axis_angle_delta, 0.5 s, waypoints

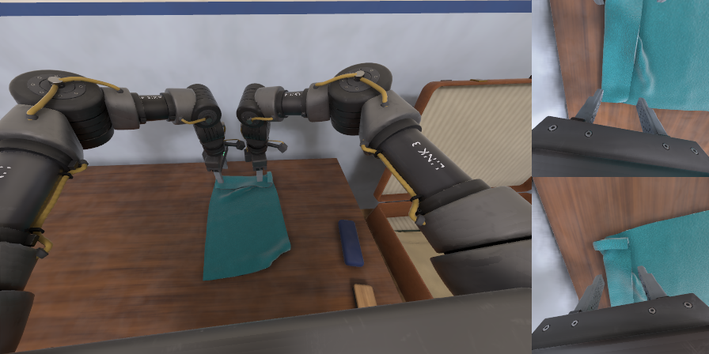R 597 -25 208, 7 0 -100, -99 -7 -7, 60. L 603 111 209, 7 -1 -100, -98 19 -7, 59. Base. Head -6 49. Camera 128 -8 710, 66 -7 -75, -10 -100 0

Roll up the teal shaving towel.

right position: 0.1 0.5 -6.6; rotation: 0.01 -0.11 -0.99 7.4
left position: 0.2 -0.4 -6.6; rotation: -0.04 -0.11 0.99 7.7
base: 0.0 0.0 0.0
